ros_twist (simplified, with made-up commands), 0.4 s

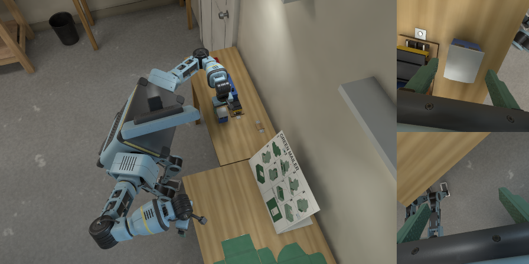R 349 -421 270, 0 0 -100, 0 -100 0, 110. L 393 297 96, 1 0 -100, -89 -46 -1, 76. Base. Camera 535 -773 1645, -14 50 -86, 98 20 -4

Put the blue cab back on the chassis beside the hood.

right_twist: {linear: {x: 0.000, y: 0.000, z: 0.000}, angular: {x: 0.00, y: 0.00, z: 0.00}}
right_gripper: {position: 0.110}
left_twist: {linear: {x: -0.001, y: 0.002, z: -0.044}, angular: {x: 0.00, y: 0.00, z: 0.00}}
left_gripper: {position: 0.076}
cmd_vel: {linear: {x: 0.000, y: 0.000}, angular: {z: 0.000}}
